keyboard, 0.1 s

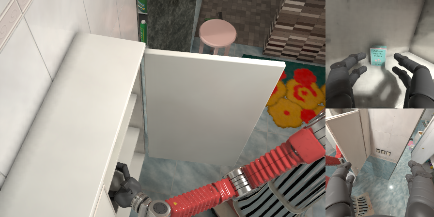R 583 675 898, -87 48 -8, -14 -10 99, 126, tips 18 -74 147, 18 74 147, -18 74 147, -18 -74 147. L -181 1041 402, -77 15 62, 62 0 78, 63, tips 18 40 147, 18 -39 146, -18 -39 146, -18 39 146. Camera 1093, 1 84 54, 100 -2 0

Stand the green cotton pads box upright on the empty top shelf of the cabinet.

L> a1 x1
